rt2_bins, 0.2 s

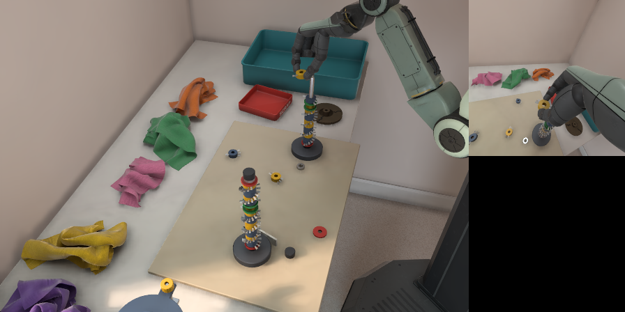R 243 -466 321, 36 1 -93, 3 -100 0, 11, tips 20 34 148, 21 76 150, 8 54 76, -13 51 68. Camera 879 333 960, -34 -65 -68, -86 50 -5

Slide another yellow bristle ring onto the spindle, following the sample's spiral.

0 99 125 131 128 128 128 254 128 128 128 128 128 128 128 128 128 128 128 128
